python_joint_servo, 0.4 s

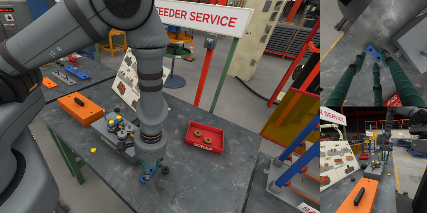R joints -49 88 51 124 0 5 -48, 396 -69 852, 0 0 -100, -12 99 0, 50. Torso joints 848. Base. Camera 178 -286 1385, 60 53 -60, 70 -71 7
arm.servo_j([-0.861, 1.539, 0.898, 2.168, 0.004, 0.082, -0.844])
arm.gripper.move(0.050)
torso.move(0.848)
base.move(0.000, 0.000, 0.000)

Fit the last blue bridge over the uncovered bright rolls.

arm.servo_j([-0.871, 1.549, 0.957, 2.141, 0.036, 0.046, -0.867])
